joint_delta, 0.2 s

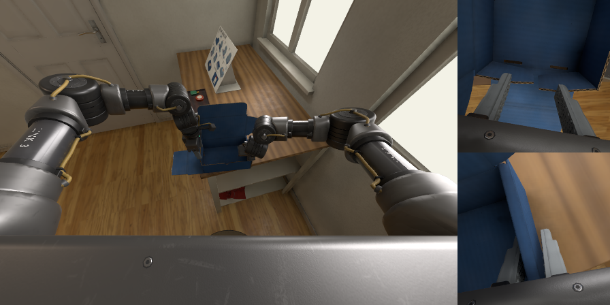R joints 72 17 -101 95 -64 -46 159, 555 -94 826, 48 4 -88, 5 -100 -2, 19. L joints 85 21 -105 91 -69 -4 71, 527 137 881, 1 -9 -100, -100 -2 -1, 55. Torso joints 784. Base. Head 0 56. Camera 119 -1 1468, 56 0 -83, 0 -100 0

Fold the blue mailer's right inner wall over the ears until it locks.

R509501496492526499455506 L493496496488503504491501 B500500500
